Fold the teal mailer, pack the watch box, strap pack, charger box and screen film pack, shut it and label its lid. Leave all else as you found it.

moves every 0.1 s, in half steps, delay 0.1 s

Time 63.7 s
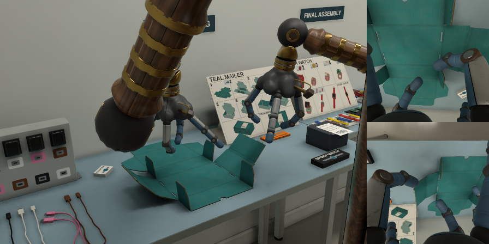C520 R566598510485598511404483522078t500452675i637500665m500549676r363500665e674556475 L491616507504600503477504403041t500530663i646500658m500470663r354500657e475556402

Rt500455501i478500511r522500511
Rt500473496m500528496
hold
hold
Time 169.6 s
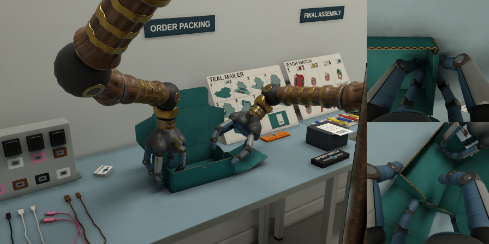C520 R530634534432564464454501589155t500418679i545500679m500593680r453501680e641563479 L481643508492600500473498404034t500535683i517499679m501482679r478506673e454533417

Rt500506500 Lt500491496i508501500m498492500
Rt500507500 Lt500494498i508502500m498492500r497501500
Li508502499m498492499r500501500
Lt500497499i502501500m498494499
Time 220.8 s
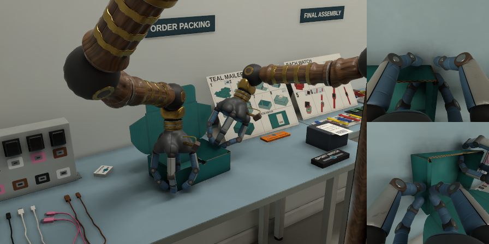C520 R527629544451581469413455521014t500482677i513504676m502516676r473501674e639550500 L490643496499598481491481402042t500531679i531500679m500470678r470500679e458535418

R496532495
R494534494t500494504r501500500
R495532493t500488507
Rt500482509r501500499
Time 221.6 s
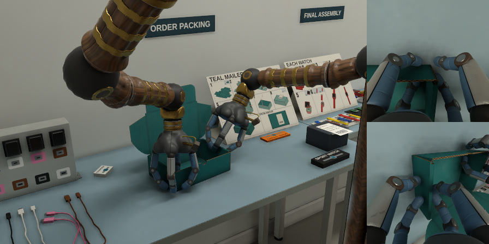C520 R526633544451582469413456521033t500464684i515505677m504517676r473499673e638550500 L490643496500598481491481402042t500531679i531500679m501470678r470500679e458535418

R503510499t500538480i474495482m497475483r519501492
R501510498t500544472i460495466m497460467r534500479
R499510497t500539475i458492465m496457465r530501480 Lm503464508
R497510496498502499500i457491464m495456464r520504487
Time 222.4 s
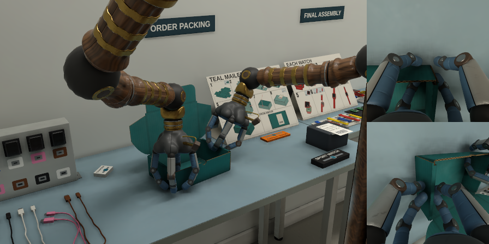C520 R527633544456585472410459518020t500479679i515509676m505518677r491494664e637549501 L490643496499598481492481402043t500531679i531500679m500469679r470500679e458535418

R494516494510506485500
R492518493513506480500
R492522493515504476500
R492524493516504475500
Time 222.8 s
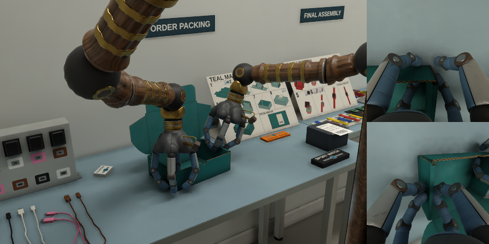C520 R527633544468593482406470515015t500482678i514507675m504517676r490493664e636548503 L490643496499598481492481402043t500531679i531500679m500469679r470500679e458535418

R492524493517506473500
R494526494518506471500t500530479i462493470m496461471r512508493e463486521
R494528494518504471500
R496528495515504476500
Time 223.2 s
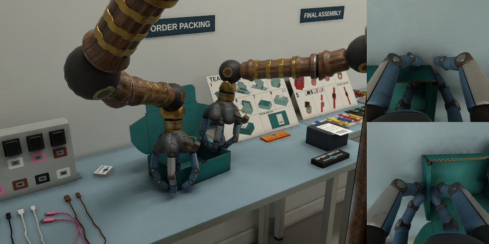C520 R526633543484598494402484514015t500482678i513506675m504516675r489491665e632546506 L490643495499598481491481402043t500531679i531500679m500469679r470500679e458535418

hold
hold
R503528499 Lm503464508
R503530499t500527481i466494475m496466476r510509496
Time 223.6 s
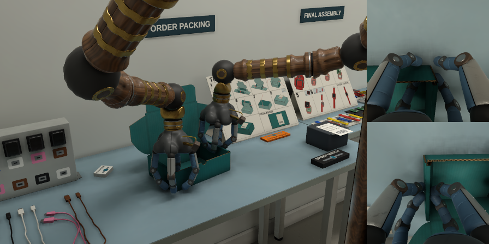C520 R526633543489599499401490513015t500481678i513506675m504516675r489491665e629544508 L490643496499598481491481402043t500531679i531500679m500469679r470500679e458535418

R501532498502504492500t500525483i469494478m496469479r506509498 Lm504465508
R501536498t500523485i472494480m496472481r504509499
R501540498502502492500t500522486i473494482m496473482r503509500
R499542497504502493500t500520488i476495485m498475485r502508501
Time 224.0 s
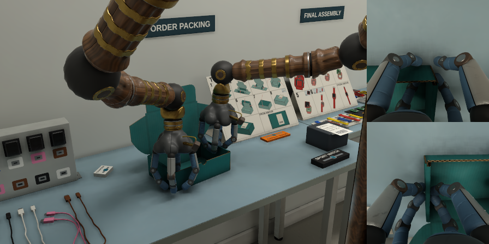C520 R526634543492600500401492514011t500483677i511504673m501514674r488493665e628544508 L490643496499598481491481402043t500531679i531500679m500469679r470500679e458535418

R499542497504504493500t500518489i478495486m499477486r501507501
R499544497503504495500t500517490i479495487m499478487
R498544499t500516491
Ri479495487r501505500 Lm504466508
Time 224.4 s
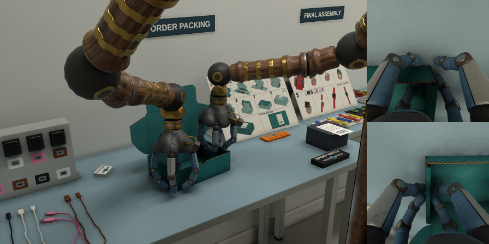C520 R526635543496600503401495514010t500484675i511505674m502514674r487495667e625543509 L490643495499598481492481402043t500531679i531500679m500468679r470500679e458535419

Rm498479487
R499540497i479495487
Rt500498498i501499499m500501499r495500500
Rt500493499i505497500m499505500r495502500
Rt500492499i505495500m498505500r495504500 Lm504466508
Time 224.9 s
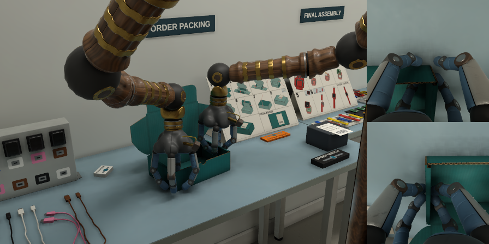C520 R526636543496600503401495514011t500484675i512505674m502515674r486496667e625543509 L490643495499598481492481402043t500531679i531500679m500469679r470500679e458535419

Rt500491501i505494500m497505500r493503503 Lm504466509
Rt500489503i505495500m499505500r491503505
Rt500494503i505498500m501505500r490502505 Lm502464509
Rt500500502i505502500m501506500r490500505
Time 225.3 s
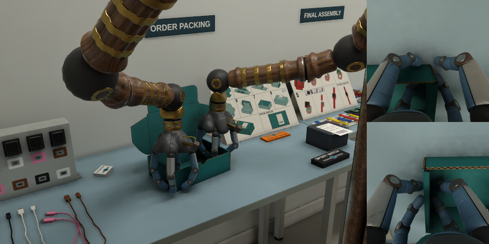C520 R525641543496600502401496515028t500473675i518499674m499521674r478499669e624545507 L490643496500598481491481402042t500531679i531500679m501470678r470500679e458535418

Rt500504501i508503502m501507502 Lm502465509
Rt500503501i507502504m500504503r502500501
Rt500501501i503500503m500499502r505500501
Rr505501501
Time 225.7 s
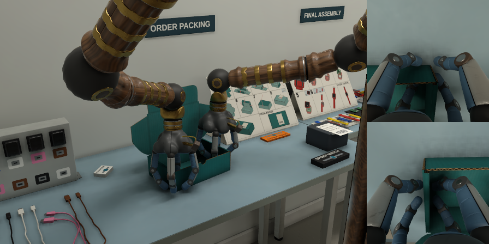C520 R526640543496600503401495515035t500473678i526501676m501528675r469499674e624545507 L490643496499598481491481402043t500531679i531500679m501469679r470500679e458535418

Ri500499502m499499502r505501501 Lm502466509
Rr503501501
Rr501500501
Rr499500502
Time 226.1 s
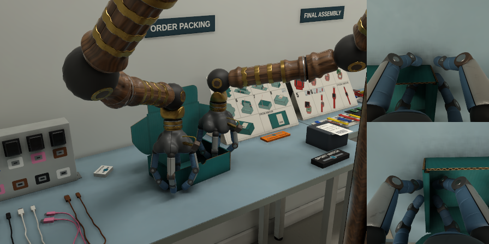C520 R526640543496600503401495515034t500473678i527500679m500527678r476500675e624545507 L490643496500598481491481402042t500531679i531500679m500469679r470500679e458535418

R500498500r497500504 L503512495m502465508
R500494500501500498500r498500503 L503504495
R501488498502500497500 L502494497
R504482497504500497500 L499484497m502469507
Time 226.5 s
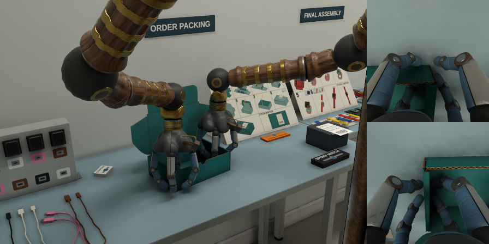C520 R526640543496600503401496515034t500473678i527500679m500527678r473500679e624545508 L490642495500598480491480402048t500531679i531500679m500464681r470500679e457535418

R504474497504500497500 L499472497m501476505
R505468496505500498500 L500458496m500487502e486482504
R504464493505500498500 L501442494m499515497e480476503
R502464492506500497500 L501430494m498527494e478474502
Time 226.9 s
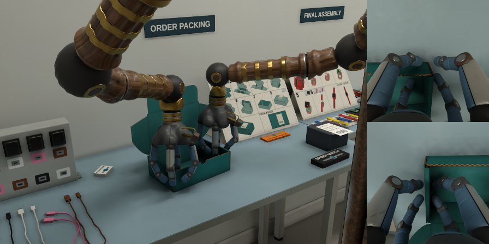C520 R526634543498600506401497515034t500473678i527500679m500527678r473500679e626544508 L490635495500598480491480402073t500531679i531500679m502439687r470500679e455533417

R498466492509500491500 L499428493500500500500m498527493
R495468493513502489500 L495432493503500499500m499517495
R490470492515502485500 L486438488510502499500
R490472492518502480500e450476520 L473442478523504496500
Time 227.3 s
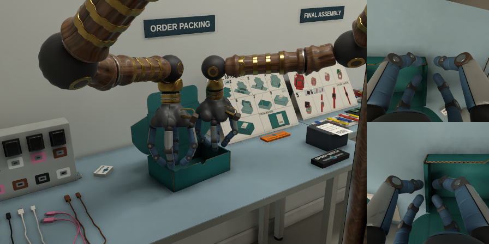C520 R526626542504599514401502516034t500473678i527500679m500527678r473500679e625542510 L489619494500598482491482402045t500531679i531500679m500467680r470500679e449528414

R490476492516502484500 L459448470535506494500e436476396
L449452467545508493500e422448381
L456460469543508492500e430436388
R503500499501500498500 L478476478526504494500e462460433
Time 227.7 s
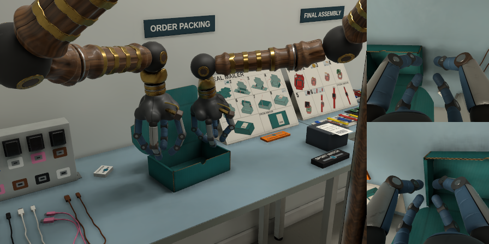C520 R524622541513597523402509517034t500473678i527500679m500527678r473500679e618539513 L480608489503599510486510402043t500531679i531500679m500469679r470500679e436522393

L495492493
hold
hold
hold
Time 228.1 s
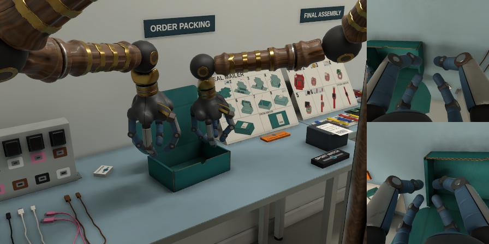C520 R524623542514596523402510517034t500473678i527500679m500527678r473500679e617539513 L478607488505598517485518403043t500531679i531500679m500469679r469500679e430517383

hold
R505498496
R505498496
hold
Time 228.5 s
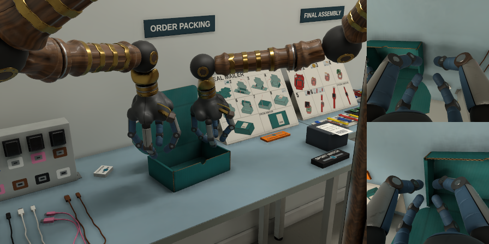C520 R524622541514596523402510517034t500473678i527500679m500527678r473500679e618539513 L478607488505598517485518403043t500531679i531500679m500469679r469500679e430517383

hold
Rt500499501i499500500r501500500
R503500499501500498500t500505501i493500500m500495501r507500500
R501502498502500497500t500511501i488500500m500489501r512500500 L504498497
R500502500503500495500t500513500i487500500m500488500r513500500
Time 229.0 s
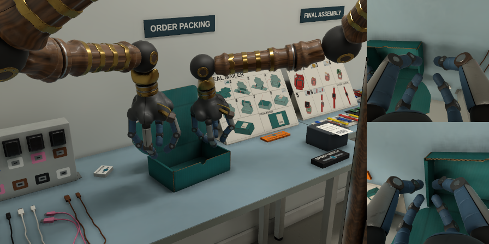C520 R525623541514596523402511517030t500475679i524500680m500525679r476500679e617539513 L478607488505598517485518403043t500531679i531500679m500469679r469500679e430517383

R498502499505500496500t500505498i493500497m500494497r506500497
R498502499505500496500t500515492i478500488m500479488r521500488
R501504498503502495500t500503499i496500498m500497498r504500498
R500504500503502495500t500511495i485500492m500485492r515500492
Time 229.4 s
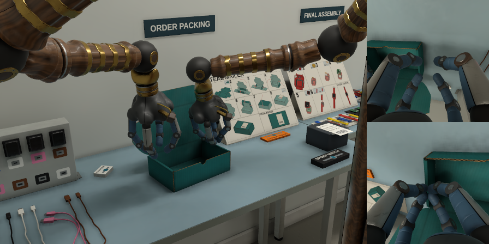C520 R524623541518595526403514518004t500488676i510500676m500512675r490500675e614538513 L478607488505598517485518403043t500531679i531500679m500469679r469500679e430517383

R500504500505500496500t500505498i493500497m500492497r508500497
R501506498t500501500i499500500m500499500r501500500
R504512497501500498500
R503516499t500498501i503500502m500503502r497500502
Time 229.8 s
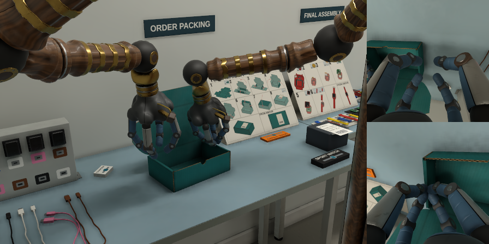C520 R524626541521594528403516519007t500487678i511500677m500513677r489500677e611538512 L478607488505598517485518403043t500531679i531500679m500469679r469500679e430517383

R503518499t500502499i498500499m500498499r502500499
R503522499t500505498i494500497m500494497r506500497
R503530499t500511494i485500491m500484491r516500491
R501538498t500514492i481500487m500480487r520500487
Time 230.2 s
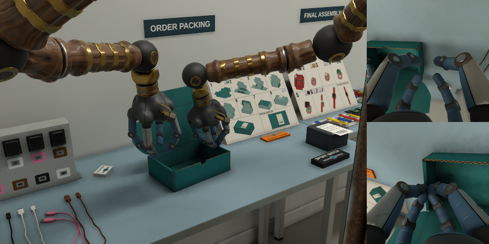C520 R524626541522593528403517519005t500488677i511500677m500513677r489500677e610538512 L479606487505598517485518403043t500531679i531500679m500469679r469500679e431517383

R500546500t500512493i483500489m500482489r518500489
R500546500r516500489
Rt500512493i482500487m501481487r518500487
Rt500514492i479500485m501478485r521500485
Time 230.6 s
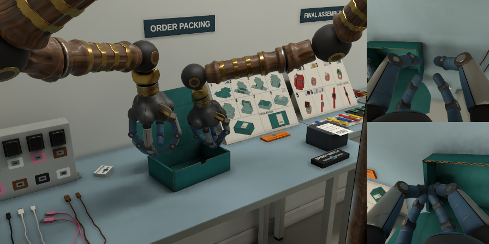C520 R524627541524593528404519519003t500489676i509500676m500512677r491500676e608538511 L479606487505598517485518403043t500531679i531500679m500469679r469500679e431517384

Rt500515490i478500483m501477483r522501483
Rt500518488i475500480m501474480r525501480
Rt500519487i473500478m500473478r527501478
R499540497t500525483i466500471m500466471r534501471 L500498500
R499530497t500526482i464500469m500464469r536501469 L501496487497500501500
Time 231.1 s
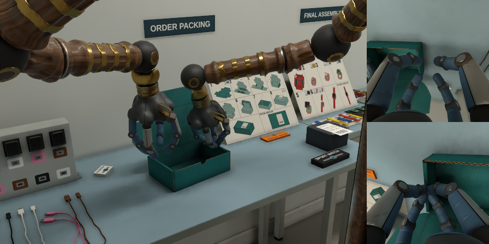C520 R524627541524593528404520519002t500489674i508500675m500510675r492500675e608538511 L479607487505598517485518403043t500531679i531500679m500469679r469500679e431517384

R499520497t500527482 L500494470
R498506499m500464469 L500492463497500501500
R499492497i463501469m500463469e513496505 L499490461495500502500
R501478498i464500469m500463469r537500469 L502490460
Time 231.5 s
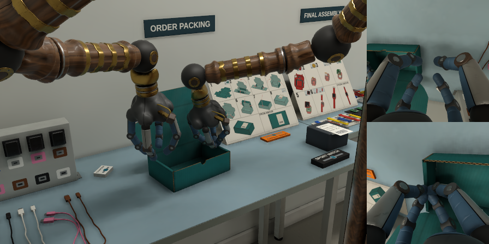C520 R524627542523593528404519518001t500490675i508500675m500510675r492500675e609538511 L478606482505599516485516402043t500531679i531500679m500469679r469500679e430516380

R508462498499500506500t500526482i464500470m500464470r536500470 L504490459497500501500
R524450497489498517500t500524484i466500473m500466473r534500473 L504490459495500502500
R540444497481496526500t500523485i468500475m500467475r532500475 L503490461
R551448499476496530500t500521486i470499477m500469477r530499477 L507492467496500500500
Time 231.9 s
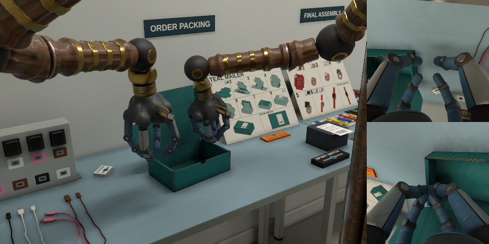C520 R526619541515596523402511517001t500490676i508501676m500511676r492501676e623539513 L478604473504599512485513402043t500531679i531500679m500469679r469500679e428514373

R538470498484498521500t500518488i473500480m501473480r527500480 L503496481497498501500
Rt500512492i481500487m501480487r519500487 L501500494
Rt500506496i489500493m501489493r511501493
R498502499498500499500t500500499i498500498m500497498r502501498
